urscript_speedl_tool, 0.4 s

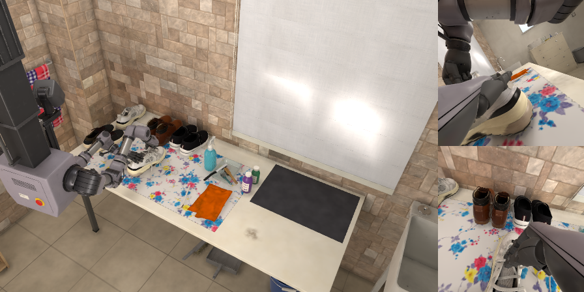R -421 1458 1726, -37 92 9, 70 21 69, 0, tips 14 43 125, 21 52 126, 5 45 63, -12 43 56, -28 40 51. L -527 1546 1636, 40 87 -30, -83 48 28, 29, tips 56 -103 74, 30 -142 98, 5 -153 102, -20 -145 97, -44 -121 86. Base. Camera 2333, 1 64 77, 100 -2 0

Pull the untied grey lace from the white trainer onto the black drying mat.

speedl(in_tool([0.028, 0.000, -0.004, -0.02, 0.02, -0.06]), a=5) # right
rq_move(255) # right
set_thumb([0.000, 0.000, 0.000]) # right
set_index([0.000, 0.000, 0.000]) # right
set_middle([0.000, 0.000, 0.000]) # right
set_ring([0.000, 0.000, 0.000]) # right
set_little([0.000, 0.000, 0.000]) # right
speedl(in_tool([0.000, 0.000, 0.000, 0.00, 0.00, 0.00]), a=5) # left
rq_move(213) # left
set_thumb([-0.009, -0.003, 0.000]) # left
set_index([0.000, -0.003, 0.001]) # left
set_middle([0.000, 0.000, 0.000]) # left
set_ring([0.000, 0.000, 0.000]) # left
set_little([-0.002, -0.002, 0.000]) # left
set_base([0.000, 0.000, 0.000])
